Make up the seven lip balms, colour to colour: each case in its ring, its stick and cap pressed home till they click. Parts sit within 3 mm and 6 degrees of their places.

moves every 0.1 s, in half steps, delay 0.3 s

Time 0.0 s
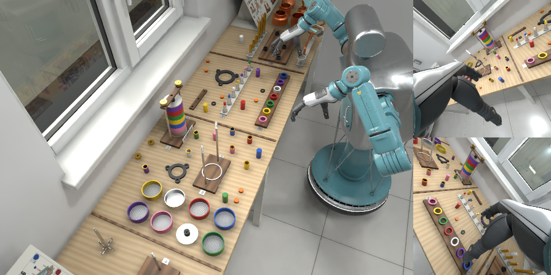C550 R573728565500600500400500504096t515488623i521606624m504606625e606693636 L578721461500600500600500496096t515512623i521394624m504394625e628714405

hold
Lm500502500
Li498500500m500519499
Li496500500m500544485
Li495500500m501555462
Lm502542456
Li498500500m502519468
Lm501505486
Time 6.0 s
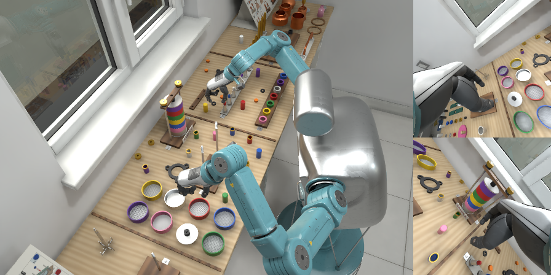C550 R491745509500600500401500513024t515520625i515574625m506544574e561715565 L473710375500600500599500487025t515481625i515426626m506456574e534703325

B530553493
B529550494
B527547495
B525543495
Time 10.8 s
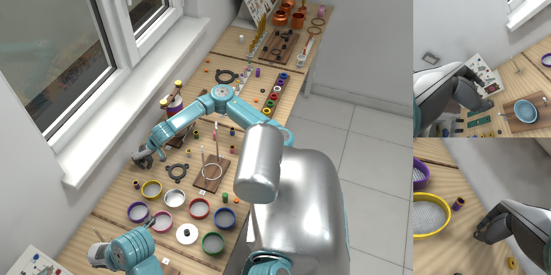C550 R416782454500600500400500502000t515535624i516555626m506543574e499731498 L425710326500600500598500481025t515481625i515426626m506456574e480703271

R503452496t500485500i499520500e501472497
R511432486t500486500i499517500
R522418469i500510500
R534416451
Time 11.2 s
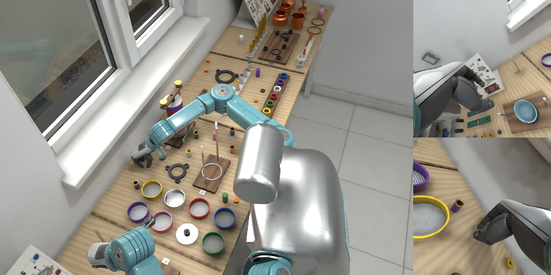C550 R416778454499600499400499502006t515531624i515561626m506544575e499730498 L425710326500600500598500481025t515481625i515426626m506456574e480703271

R543416440
R548418435501498497500e494446480
R546422436e493448477
R538436447e494458479
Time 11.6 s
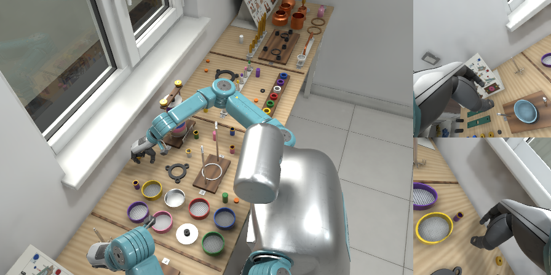C550 R421761446499600500400499502024t515520624i515574626m506544575e499722497 L425710326500600500598500481025t515481625i515426626m506456574e480703271

R527454461
R513478482
R504494494
R500500500
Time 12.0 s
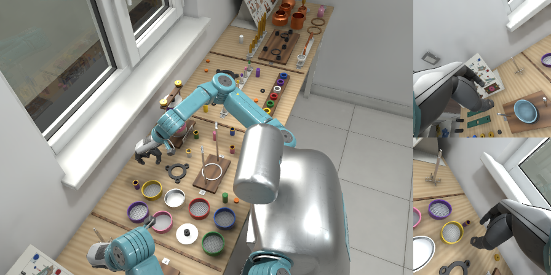C550 R430746434500600500400500501024t515520624i515574626m506544575e498712493 L425710326500600500598500481025t515481625i515426626m506456574e480703271

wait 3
B499497499
B496492498
B493486496
B489479494
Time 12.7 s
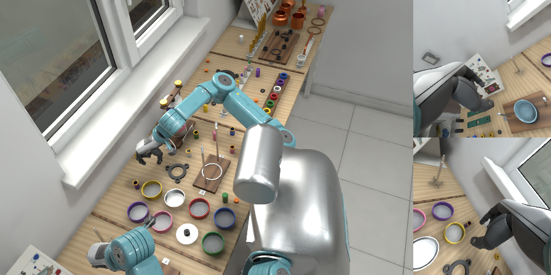C550 R432744432500600500400500501024t515520624i515574626m506544575e498710491 L425710326500600500598500481025t515481625i515426626m506456574e480703271

B486472493
B483466491
B480461490
B477456488
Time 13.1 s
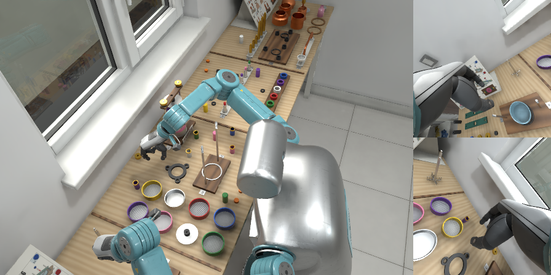C550 R436744439501600500400501502024t515520624i515574626m506544575e503710497 L428710333500600500598500480025t515481625i515426626m506456574e483703277

B475451487
B473447486
B471444485
B470441484
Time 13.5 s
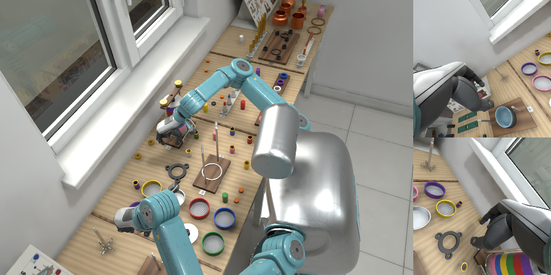C550 R450744458501600500400501505024t515520624i515574626m506544575e519710514 L438710352500600500597500477025t515481625i515426626m506456574e491703295

B469439484
B468438483
B468438483
B468438483
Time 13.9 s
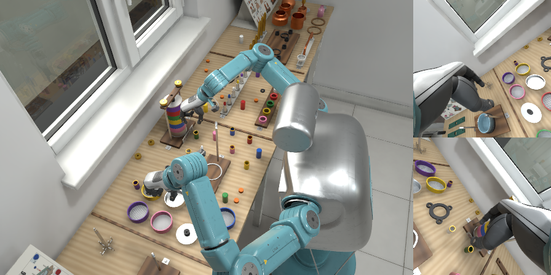C550 R471744486500600500400500510024t515520624i515574626m506544575e542710538 L455710380500600500596500473025t515481625i515426626m506456574e505703320

B468439484
B469440484
B471443485
B473446486
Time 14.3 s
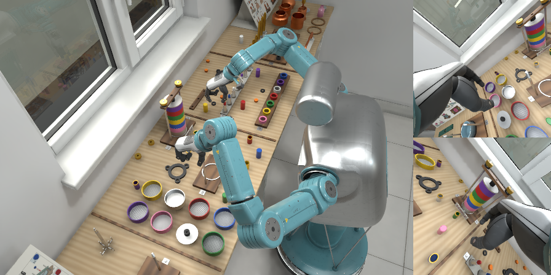C550 R496744515500600500401500515024t515520624i515574626m506544575e570710564 L475710411500600500595500468025t515481625i515426626m506456574e522703348

B474450486
B476454487
B479459489
B482464491
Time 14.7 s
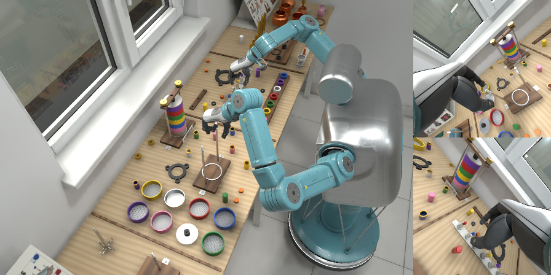C550 R521744541500600500402500520024t515520624i515574626m506544575e597710586 L494710438500600500593500463025t515481625i515426626m506456574e538703373

B485470492
B488476493
B491483495
B495489497
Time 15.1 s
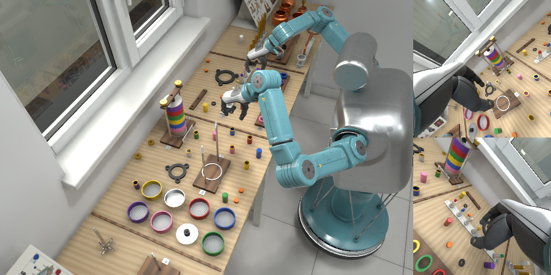C550 R540744559500600500403500523024t515520624i515574626m506544575e617710602 L510710457500600500592500460025t515481625i515426626m506456574e551703391

hold
hold
hold
hold
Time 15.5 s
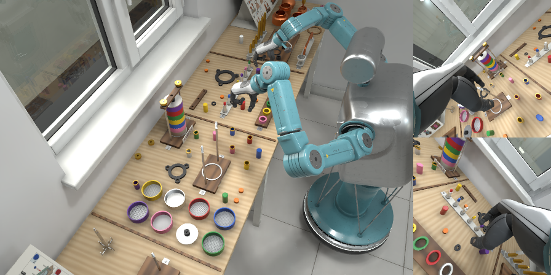C550 R549744567500600500403500525024t515520624i515574626m506544575e627710608 L517710465500600500591500459025t515481625i515426626m506456574e557703398

hold
hold
hold
R491510518500504500500 L496526505
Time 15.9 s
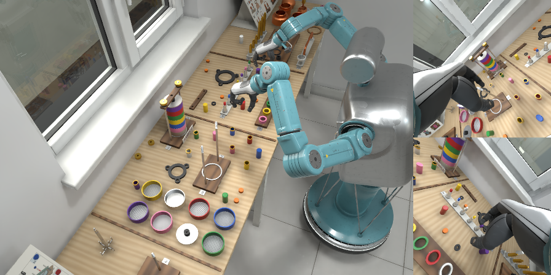C550 R548744567500600500403500525024t515520624i515574626m506544575e627710608 L516710465500600500591500459025t515481625i515426626m506456574e557703398

R480522539500508500500 L492554511
R470536560500510500500 L488582515
R465540572500510500500 L487596518
R462542575500510500500 L485604519
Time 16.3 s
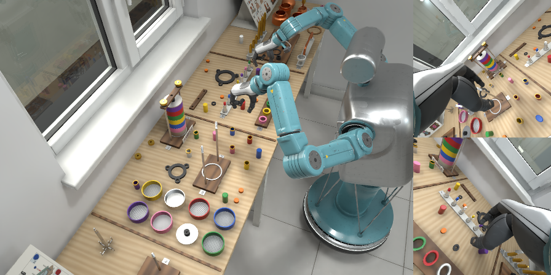C550 R547746569500600500404500526024t515520624i515574626m506544575e627711609 L516713466500600500591500459025t515481625i515426626m506456574e557704398

R462542575501510502500 L485604519e497534486
R462544575501510502500 L486604521
R464542574501510502500 L486602521
R468536561501508502500e490516498 L485604519
